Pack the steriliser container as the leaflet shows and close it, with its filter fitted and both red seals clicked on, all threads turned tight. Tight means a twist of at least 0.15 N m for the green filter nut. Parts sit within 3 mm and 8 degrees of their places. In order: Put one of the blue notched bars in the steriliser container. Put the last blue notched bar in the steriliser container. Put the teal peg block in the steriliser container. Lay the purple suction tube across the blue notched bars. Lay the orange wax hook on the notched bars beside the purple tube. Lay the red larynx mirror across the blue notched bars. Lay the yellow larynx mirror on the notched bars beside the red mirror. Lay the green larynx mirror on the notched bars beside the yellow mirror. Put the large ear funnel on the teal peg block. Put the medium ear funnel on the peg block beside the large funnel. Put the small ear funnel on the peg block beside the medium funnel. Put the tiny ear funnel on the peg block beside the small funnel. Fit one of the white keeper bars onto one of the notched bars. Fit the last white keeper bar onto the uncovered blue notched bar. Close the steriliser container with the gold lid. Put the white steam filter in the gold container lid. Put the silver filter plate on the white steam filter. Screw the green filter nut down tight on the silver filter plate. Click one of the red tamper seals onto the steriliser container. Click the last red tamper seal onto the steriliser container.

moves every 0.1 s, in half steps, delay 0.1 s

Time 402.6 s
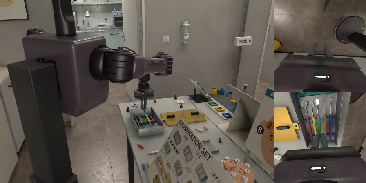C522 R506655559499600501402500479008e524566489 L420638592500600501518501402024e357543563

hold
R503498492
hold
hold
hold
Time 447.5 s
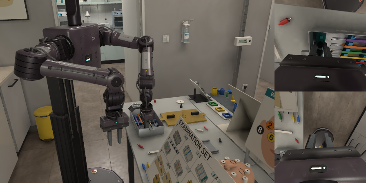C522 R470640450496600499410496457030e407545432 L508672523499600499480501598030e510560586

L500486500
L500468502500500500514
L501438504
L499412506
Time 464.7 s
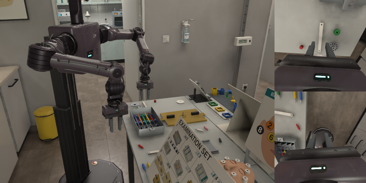C522 R469640477495600499411496455030e406545457 L510662613500600500402500481036e499557677

hold
L498516502
L496536503500498500500
L496546503e509512484
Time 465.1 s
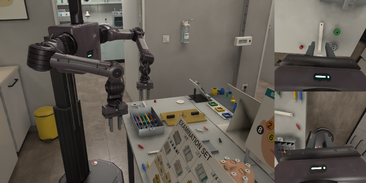C522 R469640477496600499411496455030e406545457 L510664613500600500402500481036e499559676

L498546502e507516484
L498536500498500498500e504514489
L496526501e503512491
L498516500
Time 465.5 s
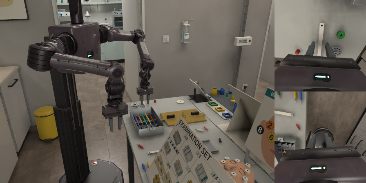C522 R469640477496600499411496455030e406545457 L510674613500600500402500480036e500562674

L498508500
hold
L500500502
L498500502500500500464
hold
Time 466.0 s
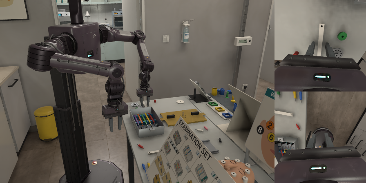C522 R469640477496600499411496455030e406545457 L510675613500600499402500480036e500562674

hold
hold
hold
hold
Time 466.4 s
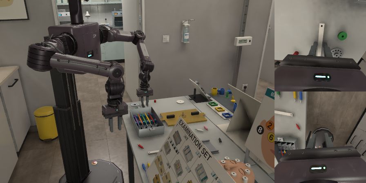C522 R469640477496600499411496455030e406545457 L510675613500600499402500480013e500562674

hold
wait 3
L498468500
L500436500
L497414496
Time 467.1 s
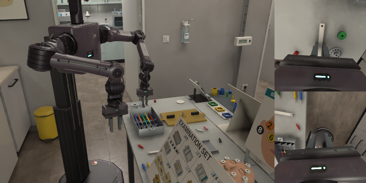C522 R469640477495600499411496455030e406545457 L510671613500600499402500480013e500560676

L496408487500504502500
L493430463500534500500e518470475
L491462439502568500500
L488484423502586500500
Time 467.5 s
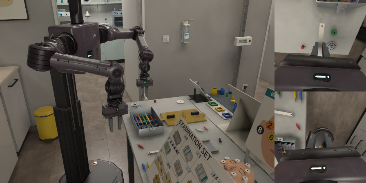C522 R469640477496600499411496455030e406545457 L509655607500600499400500498013e503554672

L489494413500590500500
L486498411498588500500e533494409
L486498411498588500500e527490402
L486498411498590500500e521490399
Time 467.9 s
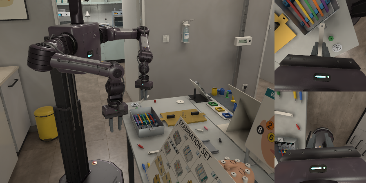C522 R469640477495600499411496455030e406545457 L507653588499600500421500561013e510552652

L487498415500588500500
L490500431500572498500
L491502451498554498500
L495504472498530500500
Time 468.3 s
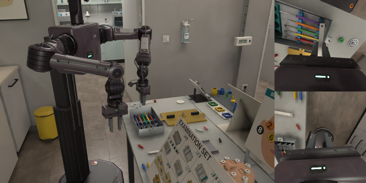C522 R469640476496600499411496455030e406545457 L505654571499600500469499595013e512551635

L498504490498512500500
L498504500
hold
L498498502500500500500
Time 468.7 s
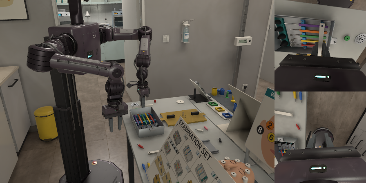C522 R469640477496600499411496455030e406545457 L504655568499600499479500598013e512551634

hold
L498500502
L496512503
L493526505
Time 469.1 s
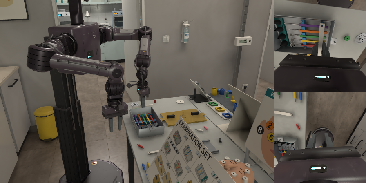C522 R469640477496600499411496455030e406545457 L504655568499600500479500598013e511552633

L495534505
L498536502
L498532502
L498524502500500500500
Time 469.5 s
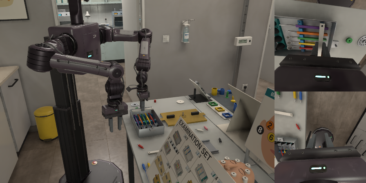C522 R469640477496600499411496455030e406545457 L504663568499600500479500598013e511557632

L498514502
L499506504
L499502504
hold
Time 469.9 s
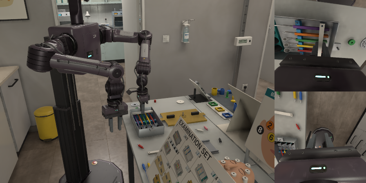C522 R469640477496600499411496455030e406545457 L504666568499600500479500598013e511558632

hold
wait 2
L498500500
L498504500
L498508502
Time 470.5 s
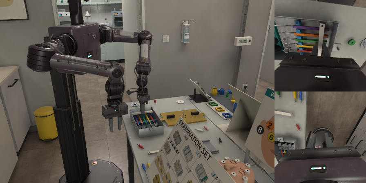C522 R469640477496600499411496455030e406545457 L504666568499600500479500598013e511558631

L499510504
L498510502
L500510502
L500510502
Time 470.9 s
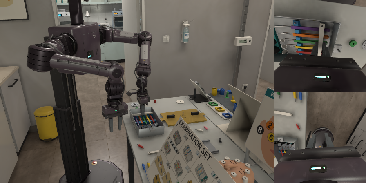C522 R469640477496600499411496455030e406545457 L504669568499600500479500598013e511560631

L498508502
L498498502
hold
hold
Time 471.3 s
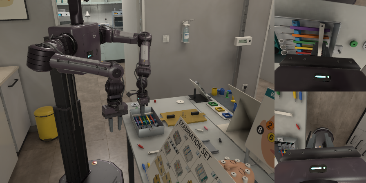C522 R469640477496600499411496455030e406545457 L504669568499600500479500598013e511560631

hold
hold
hold
L498500502500500500515
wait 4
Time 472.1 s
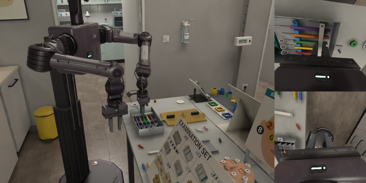C522 R469640477496600499411496455030e406545457 L504669568499600500479500598013e511560631

hold
R498498502500500500506
R515502503500488500500 L498486502
R544510507500470498500 L498470502
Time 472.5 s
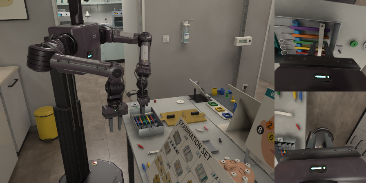C522 R469640476496600499411496454030e407545457 L504669568499600500479500598028e511560631

R575516509500452498500 L501444504
R597522509500438498500 L503418508
R607524510502430498500 L515414526
R607524510502428498500e604502547 L525432552
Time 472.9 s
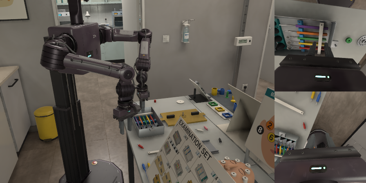C522 R487645478497600499436497423036e426546463 L504655569499600500479500598028e512551637

R608524512501426496500e601502555 L538454579
R608524512501426496500 L549470597
R603528510502428498500 L555480606
R597534507502428498500 L556482608e474480586
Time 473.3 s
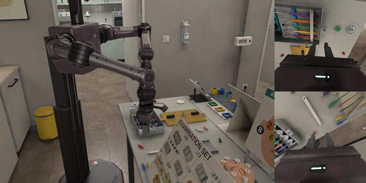C522 R511651479499600499486499401036e448548477 L514646587499600500479500598028e509546657

R576534505502444498500 L557482606500500498500
R547536504500470498500 L555480604
R520532500500490498500e524546545 L553480604
R502522500500498498500 L554480602
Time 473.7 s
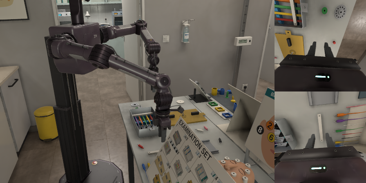C522 R526659481499600500520500402036e459556490 L527642610500600499479501598028e500543676

R495512497 L547484591
L537486571e483492521
L525490548
L515494528
